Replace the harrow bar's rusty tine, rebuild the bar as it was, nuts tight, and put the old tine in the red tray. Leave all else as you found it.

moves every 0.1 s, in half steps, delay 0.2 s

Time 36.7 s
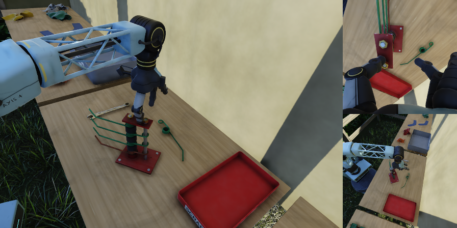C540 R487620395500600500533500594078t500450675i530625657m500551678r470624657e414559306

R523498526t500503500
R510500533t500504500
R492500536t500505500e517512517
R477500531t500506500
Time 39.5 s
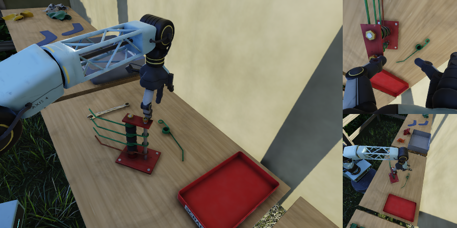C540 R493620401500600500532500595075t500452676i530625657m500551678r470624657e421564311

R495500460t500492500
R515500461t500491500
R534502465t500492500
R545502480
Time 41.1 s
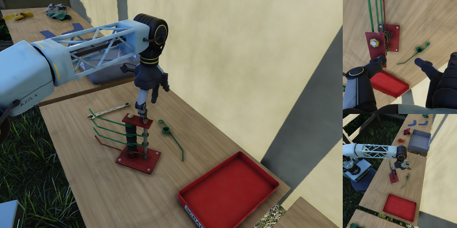C540 R489620400500600500532500595076t500452676i530625657m500551678r470624657e417561309

R535500467t500494500
R545500482
R541502503
R528500517t500503500
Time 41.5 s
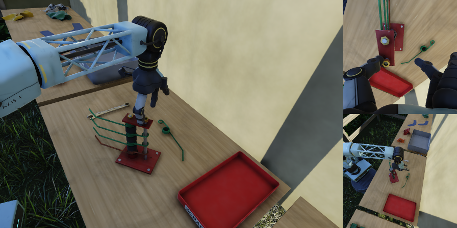C540 R490620393500600500533500594084t500443676i530625657m500551678r470624657e415559305

R516500530t500504500
R502500534t500504500
R486500533t500505500
R473500529
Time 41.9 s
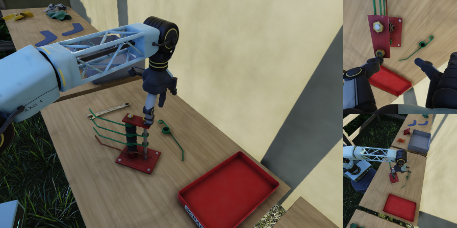C540 R497620395500600500532500595084t500443676i530625657m500551678r470624657e421563309

R470498528
R476498523
R465500521t500498500
R447500522
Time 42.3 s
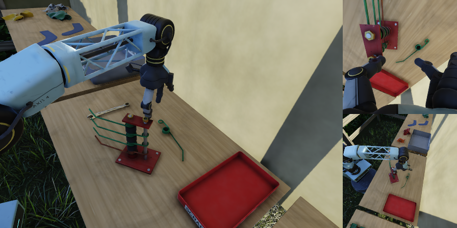C540 R493620402500600500532500595078t500449676i530625657m500551678r470624657e421564313

R439500521
R448502515
R468504502
R482502491e491492483
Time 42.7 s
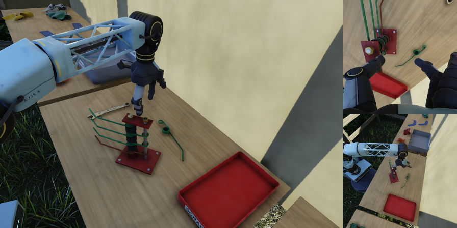C540 R484620407500600500533500595080t500448676i530625657m500551678r470624657e417562313

R476500488
R465500488
R466500478
R480500467t500495500
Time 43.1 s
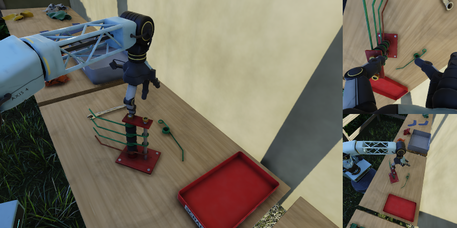C540 R478621406500600500532500595078t500450676i530625657m500551678r470624657e414560310

R499500460t500494500
R516502463t500493500
R533502470t500493500
R542502484
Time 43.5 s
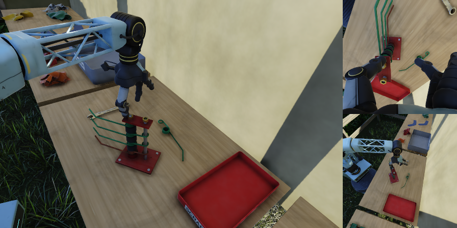C540 R473620401500600500533500595077t500451675i530625657m500551678r470624657e408556306

R543502502
R536500518t500502501
R522500531t500503501
R504500534t500504501
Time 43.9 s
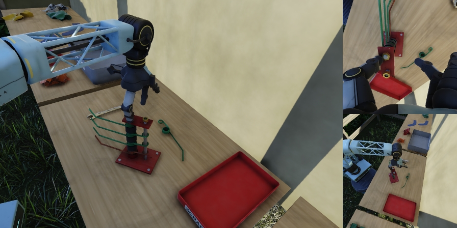C540 R480621397500600500533500594085t500442675i530625657m500551678r470624657e410557305

R484500535t500506500
R469502530t500505500
R455502518t500504500
R445502508t500502500
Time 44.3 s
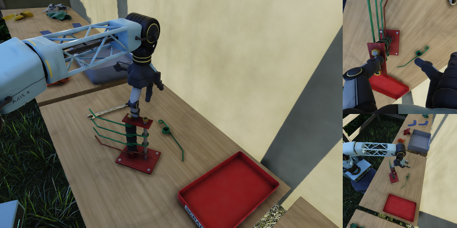C540 R483620403500600499532501595083t500445676i530625657m500551678r470624657e415561310

R458500483t500498500
R478500469t500496500
R495500462t500493501
R515500461t500492501
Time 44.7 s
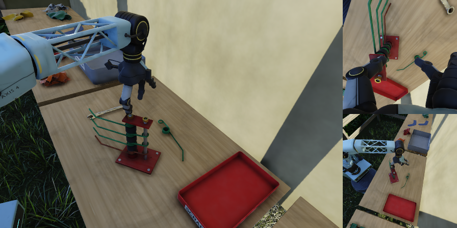C540 R475621405500600499531501595075t500452676i530625657m500551678r470624657e410558309

R532500466
R546502475t500494500
R544504498
R533502516t500502500
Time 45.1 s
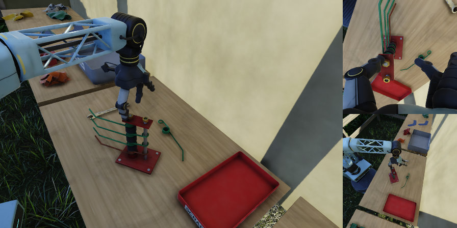C540 R475620398500600500533500594083t500445676i530625657m500551678r470624657e407556305

R519500529t500503500
R506500533t500504500
R488500535
R473500529t500505499
